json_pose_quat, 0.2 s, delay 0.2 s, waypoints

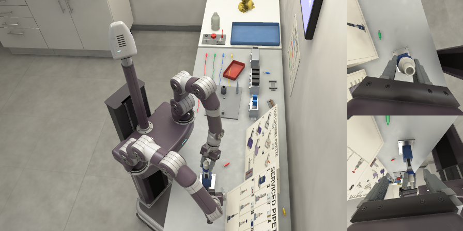R 418 -56 226, -48 58 -66, -77 -64 -1, 94. L 300 64 179, 2 -42 -91, -100 -3 -1, 42. Base. Camera 866 -647 1707, -47 44 -76, 76 64 -10
{"right": {"position": [0.418, -0.056, 0.226], "rotation": [0.178, -0.826, 0.383, 0.372], "gripper": 0.094}, "left": {"position": [0.300, 0.064, 0.179], "rotation": [0.150, 0.700, -0.680, 0.158], "gripper": 0.042}, "base": [0.000, 0.000, 0.000]}

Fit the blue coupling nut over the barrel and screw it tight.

{"right": {"rotation": [0.178, -0.826, 0.384, 0.372]}, "left": {"position": [0.300, 0.064, 0.175], "rotation": [0.152, 0.703, -0.677, 0.157], "gripper": 0.032}}
